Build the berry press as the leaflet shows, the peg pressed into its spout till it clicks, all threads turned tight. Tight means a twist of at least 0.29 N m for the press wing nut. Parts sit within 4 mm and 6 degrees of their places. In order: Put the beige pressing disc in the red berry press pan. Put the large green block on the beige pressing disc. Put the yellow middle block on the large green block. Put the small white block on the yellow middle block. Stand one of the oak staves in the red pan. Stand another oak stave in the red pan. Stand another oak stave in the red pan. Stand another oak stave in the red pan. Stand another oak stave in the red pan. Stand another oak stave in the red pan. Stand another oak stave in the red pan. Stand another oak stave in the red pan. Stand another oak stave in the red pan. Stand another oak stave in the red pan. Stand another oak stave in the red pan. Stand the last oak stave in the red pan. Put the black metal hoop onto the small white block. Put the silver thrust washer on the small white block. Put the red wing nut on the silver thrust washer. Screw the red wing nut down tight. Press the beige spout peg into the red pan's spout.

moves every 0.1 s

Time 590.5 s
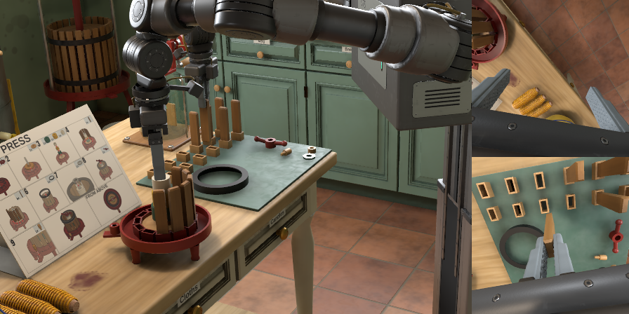C523 R465683776500600500545500589011e519591792 L453650596500600500512500401110e499567559

R491481444500493499500
R492481444500493500500
R492481444499492500500e475483474
R491481443499492500500e474478470
R491481444500492500500e473480466
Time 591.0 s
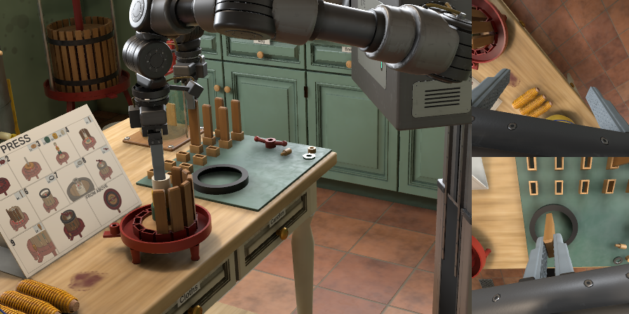C523 R459673747500600500533500595011e505583780 L453650596500600500511500401110e499567559

R492482444500492500500e474485464
R492481443500492500500e475481460
R492481444500493500500e478477458
R491481444499493500500e479480456
R491481444499492500500
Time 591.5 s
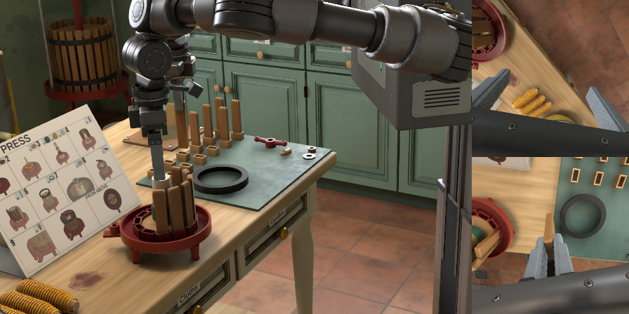C523 R453664719500600501520500598011e492573761 L453650596500600500511500401110e499567559

R492481444500492500500
R492482445500492500500
R491482444500492500500e488487450
R491482444500492500500e493480446
R492485448500493500500e496482449
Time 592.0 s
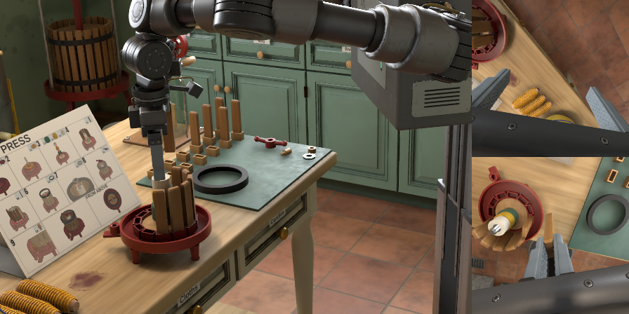C523 R447655691500600501506499600011e484566736 L452650596500600500511500401110e499567559

R494490455499494500500
R496500469499496500500
R497509483
R498509495500499500500
hold
